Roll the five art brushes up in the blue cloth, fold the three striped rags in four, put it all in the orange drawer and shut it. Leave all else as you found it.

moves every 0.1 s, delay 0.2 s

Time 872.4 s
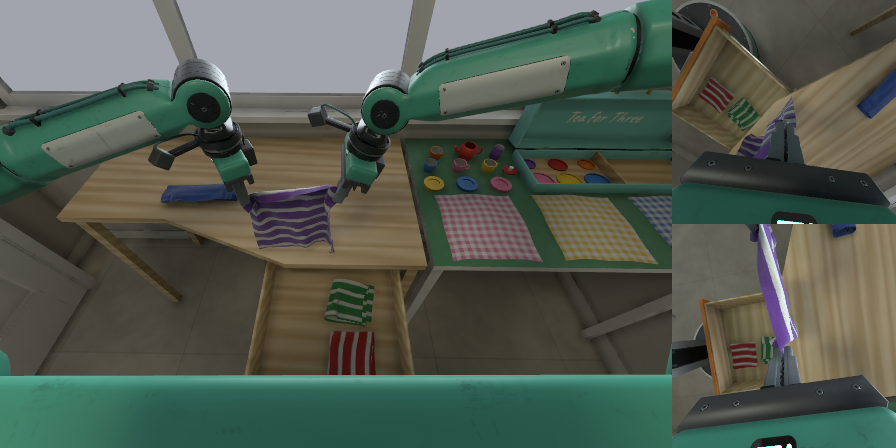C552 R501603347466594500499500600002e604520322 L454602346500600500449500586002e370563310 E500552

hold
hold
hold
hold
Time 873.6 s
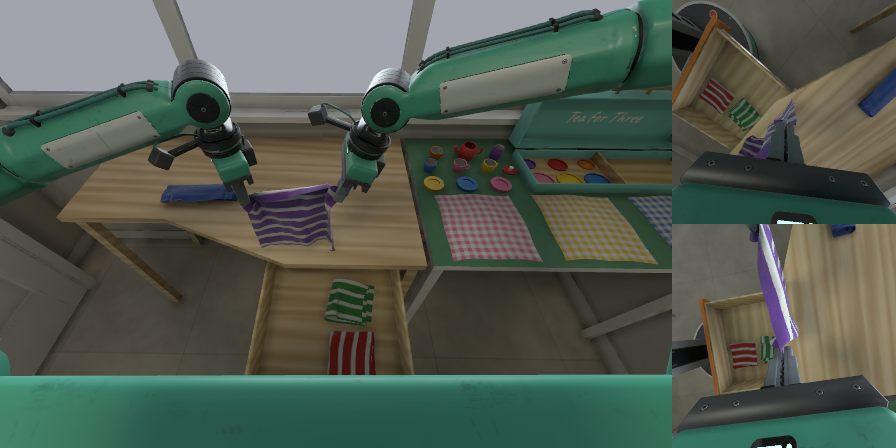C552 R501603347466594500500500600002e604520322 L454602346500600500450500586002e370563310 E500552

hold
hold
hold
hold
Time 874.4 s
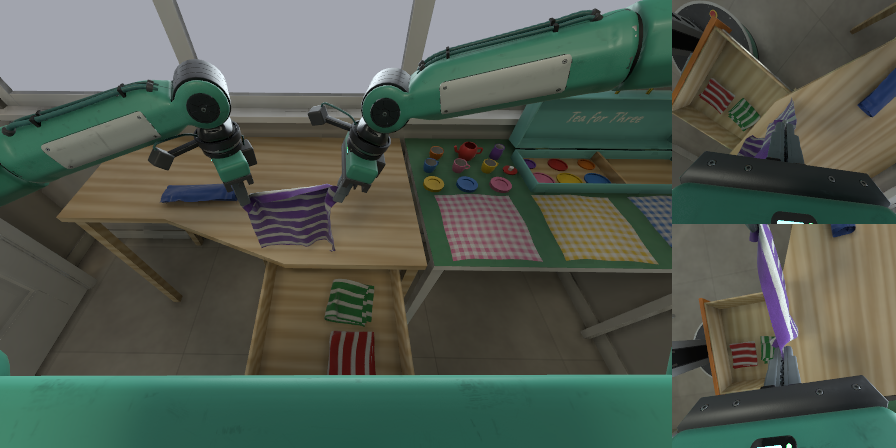C552 R501603347466594500500500600002e604520322 L454602346500600500450500586002e370563310 E500552

hold
hold
R502500499500500498500
R502500499500500495500 L500500499500499500500
R503500499500500493500 L500501499500498500500
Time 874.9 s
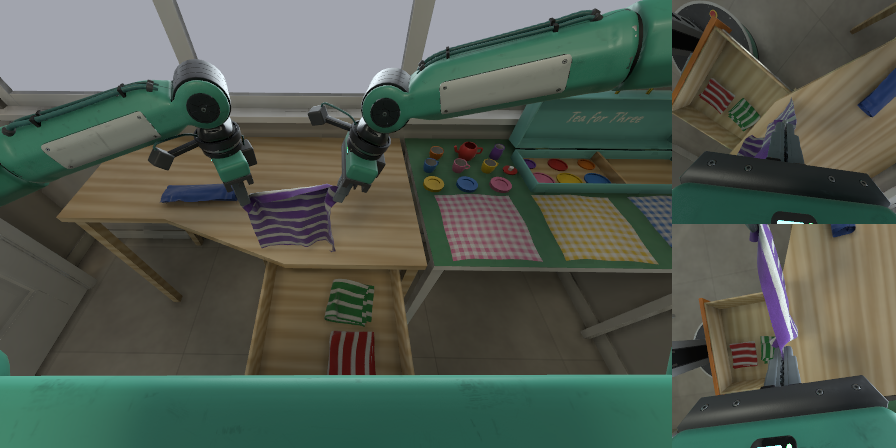C552 R501603347466594500500500600002e604520322 L453602346500600500450500586002e370563310 E500552

R503501499500500491500 L499502499500498500500
R504502498500500489500 L499502499501498500500
R504501498500500488500e477487503 L499502499501497500500
R504501499501500488500 L499502498500497500500
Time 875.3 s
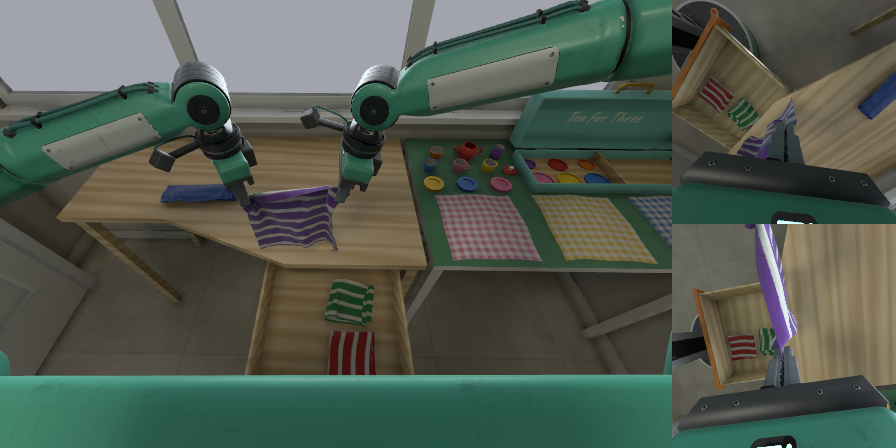C552 R503604347481598499499501600002e598516323 L453603347500600500447500585002e370564309 E500552

R505501499501500487500 L499503498500497500500
R505502499500500488500 L500503499500497500500
R504501499500500489500 L500502499
R504502499500501490500 L500502499500498500500
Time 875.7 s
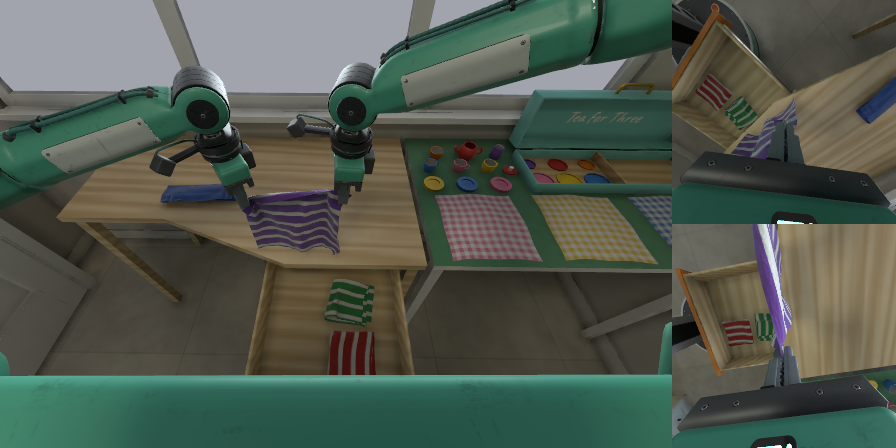C552 R504605347498600500499500600002e589511324 L453605346500600500443500582002e369564309 E500552

R504501499500501491500 L500501499500498500500
R503500499500500494500 L500500499
R502499499500500496500 L501500499
R502500499 L501500499500499501500e502497502
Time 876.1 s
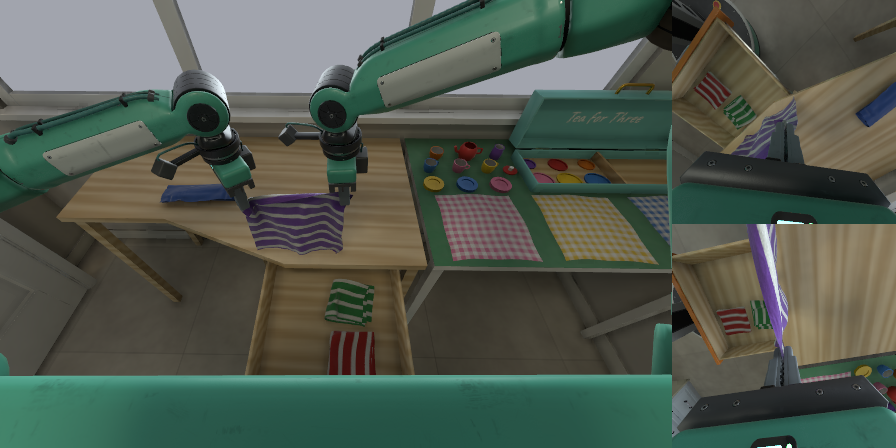C552 R505605347509600500500500600002e582510325 L452605346500600500441500581002e369565309 E500552

hold
hold
hold
hold
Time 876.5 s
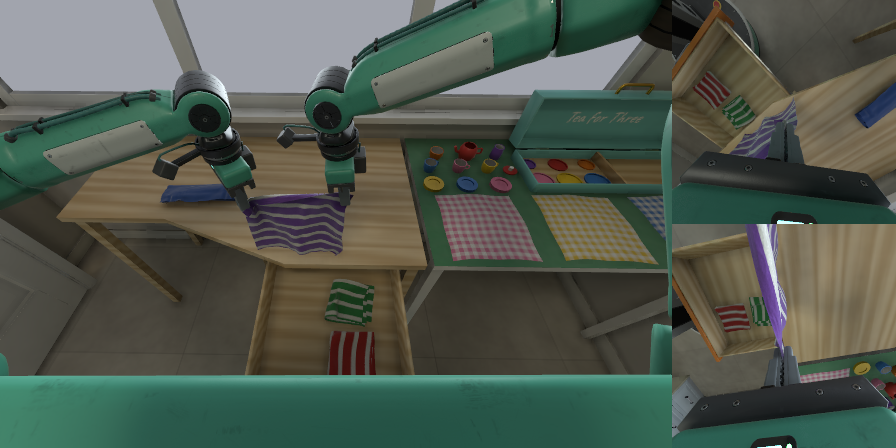C552 R505606347510599500500500600002e581510325 L452606346500600500441500581002e369564309 E500552

hold
hold
hold
hold
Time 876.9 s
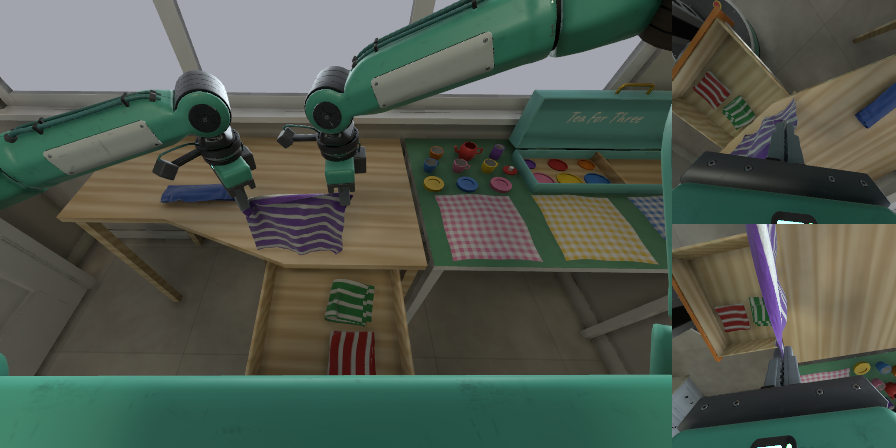C552 R505606347510599500500500600002e581510325 L452606346500600500441500581002e369564309 E500552

R501501501 L501501501
R501503503 L501503503500498500500
R501505505e495504503 L502505505500497500500
R501507507 L502506507501497500500
R500508508 L501507509501497500500
